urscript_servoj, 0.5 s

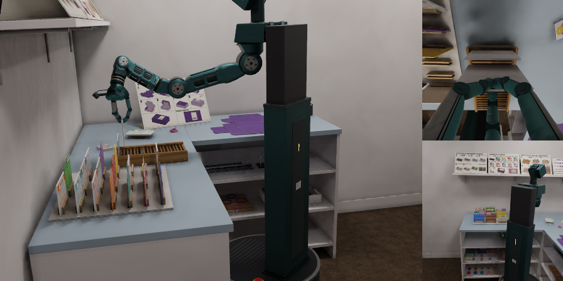R joints -45 68 55 36 -103 131, 455 456 197, -2 -5 -100, 33 -94 4, 0, tips 0 -6 151, 6 3 151, -11 6 153. Torso joints 579. Base. Camera -1069 1720 603, 61 -75 -26, -78 -62 -4
servoj([-0.7805, 1.1838, 0.9630, 0.6217, -1.8034, 2.2795])
rq_move(255)
set_thumb([0.000, -0.006, 0.151])
set_index([0.006, 0.003, 0.151])
set_middle([-0.011, 0.006, 0.153])
set_torso([0.579])
set_base([0.000, 0.000, 0.0000])

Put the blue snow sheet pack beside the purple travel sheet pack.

servoj([-0.7807, 1.0880, 0.9532, 0.6095, -1.7189, 2.2191])
rq_move(199)
set_thumb([0.000, 0.018, 0.135])
set_index([-0.024, -0.013, 0.125])
set_middle([0.024, -0.013, 0.123])
set_base([0.000, 0.000, 0.0005])
